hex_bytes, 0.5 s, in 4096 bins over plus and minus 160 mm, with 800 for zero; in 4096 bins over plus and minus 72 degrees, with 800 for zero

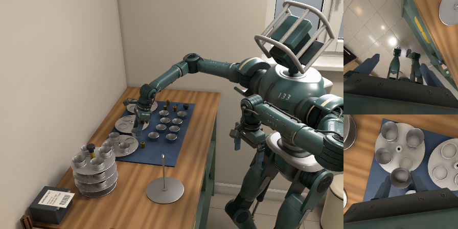R -202 926 1419, -32 94 -9, -29 -1 96, 52. L 246 786 1017, 0 100 0, -46 0 89, 110. Base. Camera 1021, -2 51 86, 100 4 0

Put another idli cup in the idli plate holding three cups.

93F8F48CE7E47FD8349C5800800800800800800000800800800
